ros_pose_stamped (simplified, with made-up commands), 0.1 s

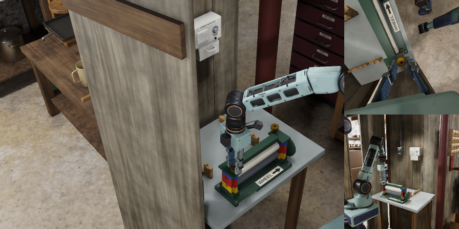R 422 250 951, 0 0 -100, -100 -3 0, 29. Base. Camera -433 871 2114, 69 -32 -65, -48 -87 -8
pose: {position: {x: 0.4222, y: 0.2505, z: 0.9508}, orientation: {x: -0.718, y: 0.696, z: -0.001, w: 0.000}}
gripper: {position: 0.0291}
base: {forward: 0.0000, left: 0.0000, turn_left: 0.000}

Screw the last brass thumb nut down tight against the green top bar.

pose: {position: {x: 0.4202, y: 0.2495, z: 0.9498}, orientation: {x: -0.539, y: 0.842, z: -0.001, w: 0.000}}
gripper: {position: 0.0432}
base: {forward: -0.0001, left: 0.0001, turn_left: 0.000}
